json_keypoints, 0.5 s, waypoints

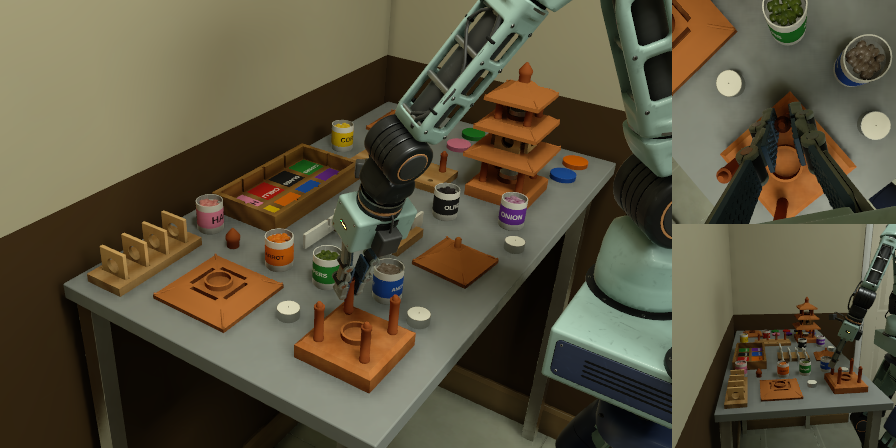R 408 161 85, 31 -15 -94, -45 -89 -1, 15. Base. Camera -94 974 748, 47 -72 -51, -82 -56 4
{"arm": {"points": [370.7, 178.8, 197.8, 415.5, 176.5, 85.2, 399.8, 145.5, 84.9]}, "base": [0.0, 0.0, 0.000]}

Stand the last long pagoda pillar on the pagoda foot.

{"arm": {"points": [370.8, 178.9, 191.9, 414.5, 174.5, 79.2, 400.9, 147.7, 79.0]}, "base": [-0.1, -0.2, 0.000]}
